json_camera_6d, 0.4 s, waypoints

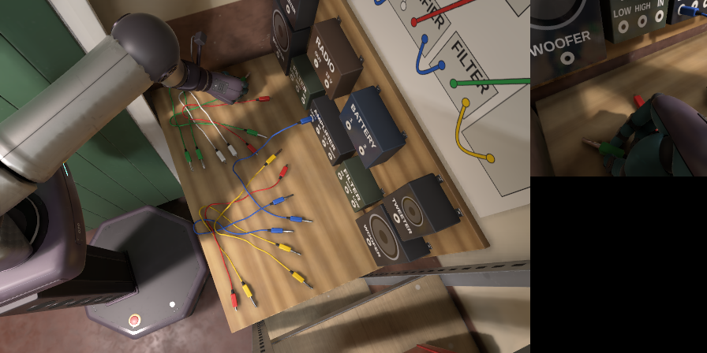R -73 -286 1012, 27 -30 91, 88 46 -11, 1, tips 16 34 124, 16 56 125, 6 44 71, -10 40 63, -21 39 57. Base. Camera 892, 4 -30 -95
{"arm": {"position": [-0.073, -0.286, 1.012], "rotation": [0.385, -0.834, -0.394, 0.881, 0.460, -0.112], "gripper": 0.001, "thumb": [0.016, 0.034, 0.124], "index": [0.016, 0.056, 0.125], "middle": [0.006, 0.044, 0.071], "ring": [-0.010, 0.040, 0.063], "little": [-0.021, 0.039, 0.057]}, "base": [0.000, 0.000, 0.000]}

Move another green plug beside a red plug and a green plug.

{"arm": {"position": [-0.072, -0.291, 0.995], "rotation": [0.385, -0.835, -0.394, 0.881, 0.459, -0.113], "gripper": 0.000, "thumb": [0.017, 0.042, 0.122], "index": [0.018, 0.048, 0.122], "middle": [0.006, 0.044, 0.066], "ring": [-0.010, 0.040, 0.058], "little": [-0.021, 0.039, 0.054]}, "base": [0.000, 0.000, 0.000]}
